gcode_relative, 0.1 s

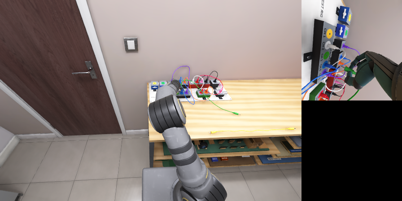R 639 -71 123, 32 -78 -54, 94 33 8, 2, tips 14 27 91, 17 45 92, 5 38 53. Base. Camera 20 156 646, 68 -3 -73, -4 -100 0

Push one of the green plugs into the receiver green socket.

G91 G1 X3.6 Y0.1 Z-10.6 A-0.5 B-0.1 C0.1 S0.0
